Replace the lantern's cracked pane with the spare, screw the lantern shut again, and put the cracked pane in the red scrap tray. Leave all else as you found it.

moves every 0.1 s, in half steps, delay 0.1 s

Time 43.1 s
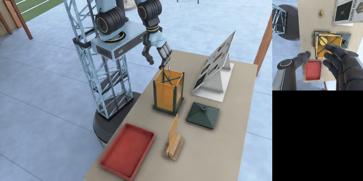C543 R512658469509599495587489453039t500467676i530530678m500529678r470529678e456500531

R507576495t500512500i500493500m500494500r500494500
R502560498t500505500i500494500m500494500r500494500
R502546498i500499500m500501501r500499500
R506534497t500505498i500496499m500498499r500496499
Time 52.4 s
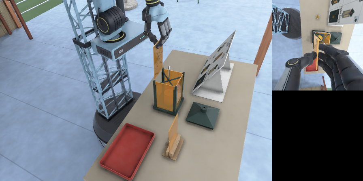C543 R514623467510599495587489453000t500487675i530509677m500508677r470508677e438500545

hold
hold
hold
R497484492502506504500
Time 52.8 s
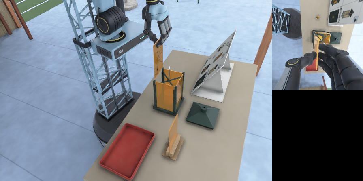C543 R514623467510599495587489453000t500487675i530509677m500508677r470508677e437500546

R490472481503514506500
R478470461505522507500
R464478440507528509500
R455490420509534511500
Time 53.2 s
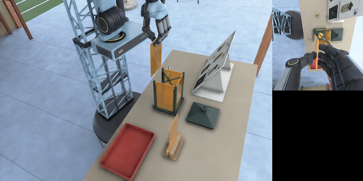C543 R510618461505600497581494442000t500487675i530509677m500508677r470508677e439500544

R449504412511536513500t500517492m500490495r500492497
R448516408513538513500
R446522407513538513500
R448528410513538511500
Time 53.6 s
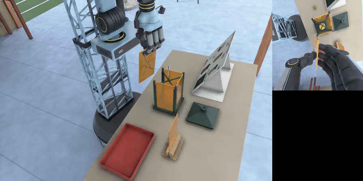C543 R500619442497600506562507422000t500487675i530508677m500508677r470508677e451500533

R447532414513538509500
R447538414513538508500
R449544414513538508500
R451548416513538508500
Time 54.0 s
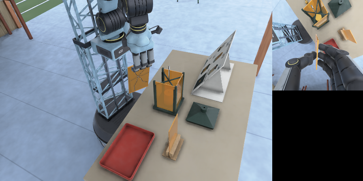C543 R489627423494598518537519409000t500487675i530508677m500508677r470508677e465504513

R451552420513540506500
R452558422514538504500
R454564424516538502500
R457570431516538500500
